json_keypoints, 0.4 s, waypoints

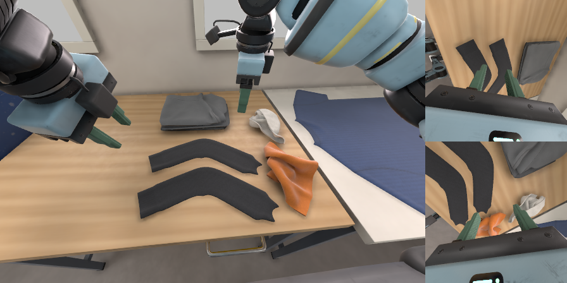R 565 -124 1021, 14 -3 -99, 95 -27 15, 73. L 449 155 1027, 35 -3 -94, 91 -23 35, 41. Base. Head -6 46. Camera 224 -8 1212, 69 -7 -72, -10 -99 0
{"right": {"points": [547.4, -120.2, 1139.7, 520.6, -111.7, 1014.2, 608.7, -136.8, 1027.8]}, "left": {"points": [407.0, 158.7, 1139.8, 476.6, 147.6, 1038.0, 421.3, 161.8, 1016.9]}, "base": [0.0, 0.0, 0.000], "head": [-0.101, 0.798]}

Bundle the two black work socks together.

{"right": {"points": [540.5, -123.3, 1129.9, 517.6, -105.6, 1005.3, 592.1, -152.1, 1016.4]}, "left": {"points": [428.8, 158.6, 1131.5, 491.5, 141.5, 1026.2, 437.8, 163.8, 1008.2]}, "base": [0.6, 0.1, 0.000], "head": [-0.100, 0.795]}
